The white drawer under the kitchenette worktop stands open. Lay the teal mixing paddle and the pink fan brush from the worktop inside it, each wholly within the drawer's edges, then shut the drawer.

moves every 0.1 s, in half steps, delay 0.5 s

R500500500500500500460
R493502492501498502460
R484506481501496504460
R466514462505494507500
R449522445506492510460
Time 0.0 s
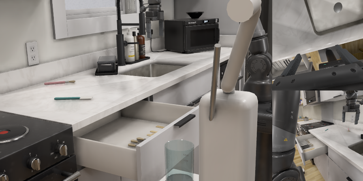C514 R526546731500600500557500582110e619478694

R433528427509490512460
R428528419510488513460
R424530416508486516463
R424530416507486517500
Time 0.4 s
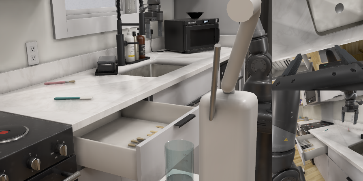C514 R524547729499600501556500583102e619478693

R423530416507486517500
R424528416508486516500
R424530416508486516500
R424530416507486517500
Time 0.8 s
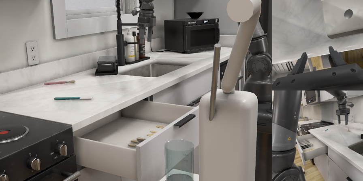C514 R512552716491599506551499586070e615479691

R423530416505486518500
R423530416505488518500
R422528414505488518500
R424528414505486518500
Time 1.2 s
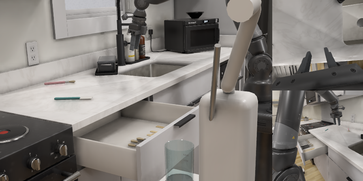C514 R495559697479597510541499591042e607482688

R424528416505486518500
R424528416505486518500
R424528414505486518500
R424528414503486518500
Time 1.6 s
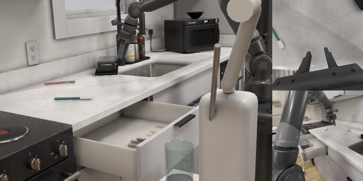C514 R479565680467594512533500594042e598486684

R424530414503486518500
R424528416503488518500
R427528417503488518500
R429526422503488518500
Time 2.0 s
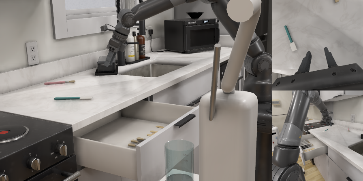C514 R466570666457589511525500597042e587493677

R441522435501490514500
R458514452500492511500
R475506475
R489502489500498504500
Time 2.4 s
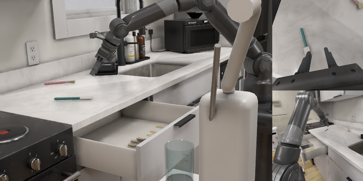C514 R449576646444583509515500599042e576502669

hold
hold
hold
hold
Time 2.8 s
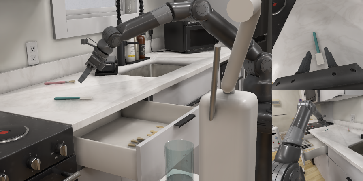C514 R438580634437577505508500600042e569512662

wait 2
R493512503
R484526502
R471550503501500502500
R467558502
R475566501
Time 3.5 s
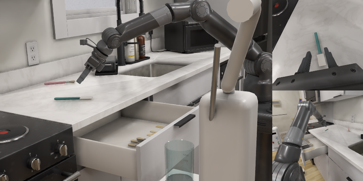C514 R437581633436576505508500600042e568513661

R487556501
R497544499
R500530500
R500514500
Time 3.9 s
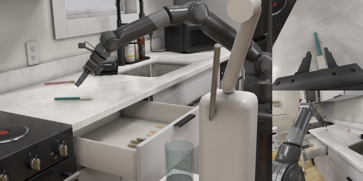C514 R434585634435576505508500600042e565517660

hold
R500502500
R500502500500498500466
hold
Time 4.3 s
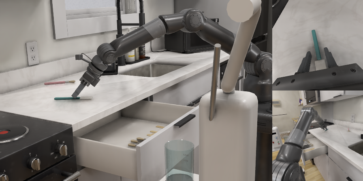C514 R431597634435576505508500600042e561523659

hold
hold
hold
hold
hold
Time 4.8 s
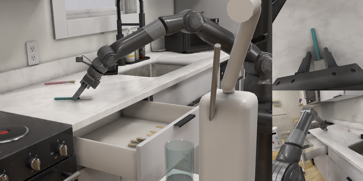C514 R431599634435576505508500600042e561524658

hold
hold
hold
R501496497
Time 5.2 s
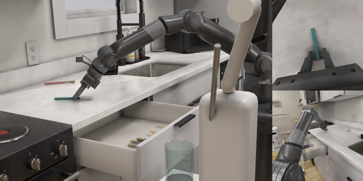C514 R431599634435576505507500600027e561524659

R503486497500500500504
R505468496
R509452495
R509450495
R509460495
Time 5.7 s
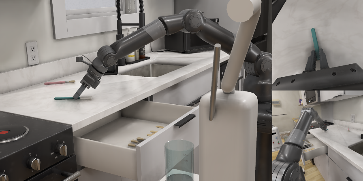C514 R431599634435576505507500600014e561524659

R503474497
hold
hold
hold
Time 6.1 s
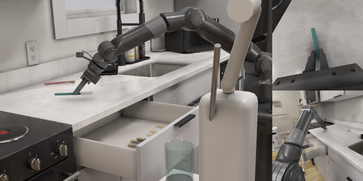C514 R432592633435576505507500600014e562521659

hold
R517496493
R535494486
R565486473499500498500
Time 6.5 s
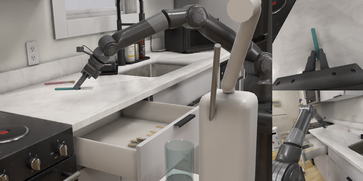C514 R433588632435576505507500600014e564519659

R585486465499500496500
R601482457500500494500
R607486456502502493500
R610488453500502494500
R611490455500500494500
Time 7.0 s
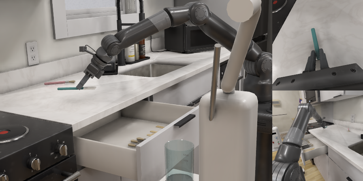C514 R437587631435576505507500600014e566516658

R611492455499500492500
R611496455
R610504453500502494500
R609512456502502493500e555470494
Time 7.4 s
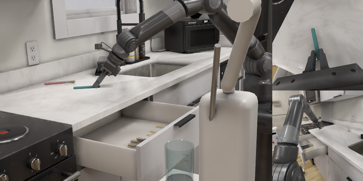C514 R457584622437578505508500600014e579504654

R609526460501502491500
R602538465500504494500
R586552473500504494500
R568560482500504494500
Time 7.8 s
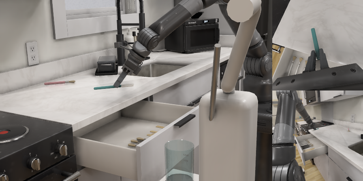C514 R479583613440580504508500600014e594494651

R544568498500506496500
R526572507499506498500
R504576522499506498500
R483574534500508500500
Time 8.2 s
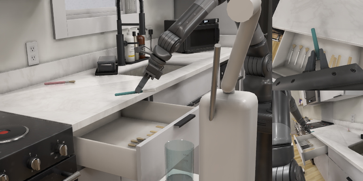C514 R498588606444582505509500600014e604488649

R460574546500508504500
R441572553500508506500
R432574556502508510500
R430578553503508514500
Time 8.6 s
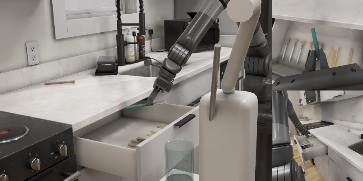C514 R509603605446584508513500599014e606490644

R436580544503504514500
R442576538503504514500
R456560526502502510500
R473544513501500508500
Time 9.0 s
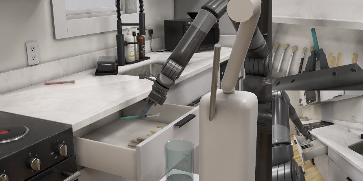C514 R500618614445583511519500598014e599497637

R482530509
R488526502501500502513
R493514503
hold
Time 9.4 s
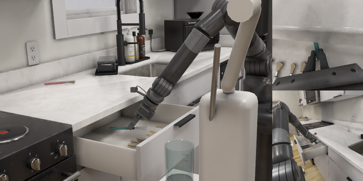C514 R489632622439578514523500597014e592512622

hold
hold
hold
hold
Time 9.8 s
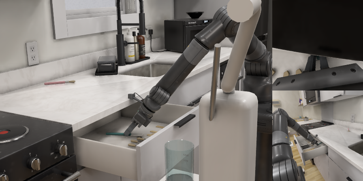C514 R484640624436576515523500597014e592523613

hold
R508492499
R520478497
R534452493
R545432493500500500521
R554412494
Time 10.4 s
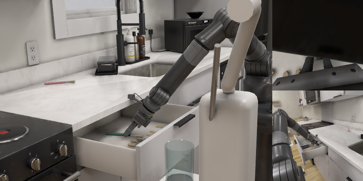C514 R484640624436576515523500597027e592523612

R556402495500498500500
R551392504501498502500
R544392513501496502500e552410585
R528396523501496502500
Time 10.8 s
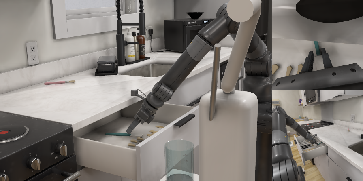C514 R487636624436576515523500597027e595519613

R511404534501494502500
R489416545501494502500
R471426558501494502500
R451436568501494502500
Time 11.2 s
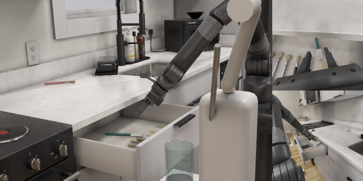C514 R499614623435575514521500598046e607502623

R436446574501492504500
R423456579
R420464580499494503500
R416472582499494503500
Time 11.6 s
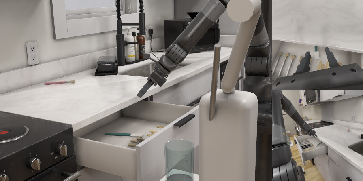C514 R500596631434574512517500598048e614488641

R414478583500494504500
R413482581501494504500
R413484581501494502500
R413486581
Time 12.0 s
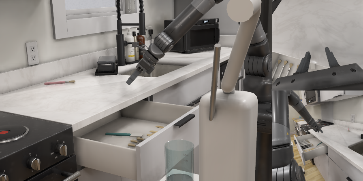C514 R487585646432573509513500599048e609485655

R412490583499496503500
R414492583499496503500
R414492583501496502500
R414494583501496502500
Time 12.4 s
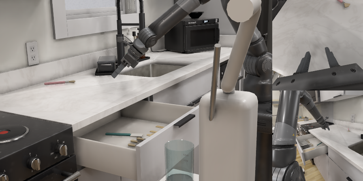C514 R470581662431572506509500600048e598487668

R414496583500496504500
R415498584499496503500
R414498583501496502500
R415500584
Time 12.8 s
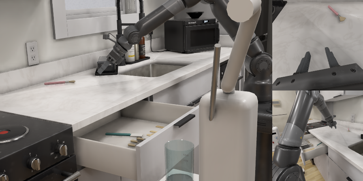C514 R453579678430571504506500600048e586493683

R415500580499498503500
R419500579499498503500
R425502576
R441502559501498502500
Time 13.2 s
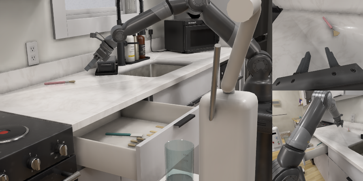C514 R436578695429571502503500600048e574504698

R460502541
R480496521
R493498509501500502500
hold
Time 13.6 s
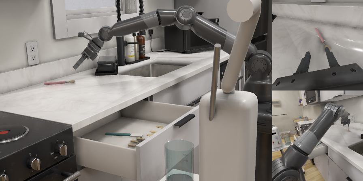C514 R419579711429570501502500600048e562522708

hold
hold
R495514498
R488532496
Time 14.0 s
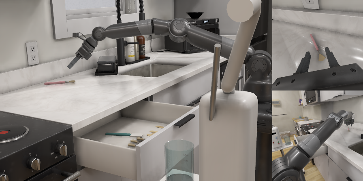C514 R412579719429570501501500600048e554538710

R480554493
R476562494
R478568493
R483560500
R489544500
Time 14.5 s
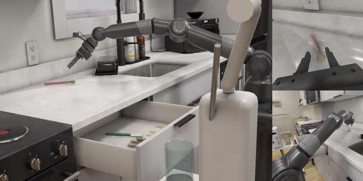C514 R412580719428570501501500600048e554538710

R494530500
R497514499
hold
hold
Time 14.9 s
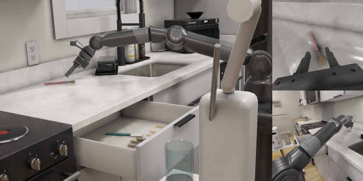C514 R408590718428570501501500600048e550548708

R500498500500500500460
R500498500500500500460
R500500500500500500460
R502500499500500500460
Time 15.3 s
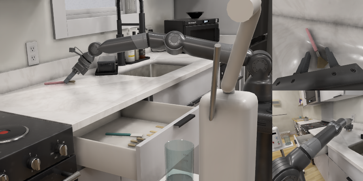C514 R406599718428570501501500600048e548553707

R502500499500500500465
hold
R500500500
hold
hold
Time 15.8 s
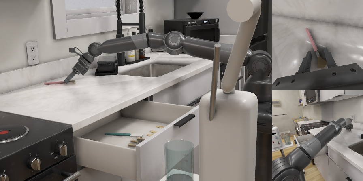C514 R406599718428570501501500600036e548553707

hold
R500498500
R504488500
R510476498
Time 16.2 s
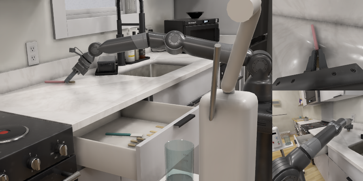C514 R406599718428570501501500600010e548553707

R516458498
R518452497
R516454498
R514466499
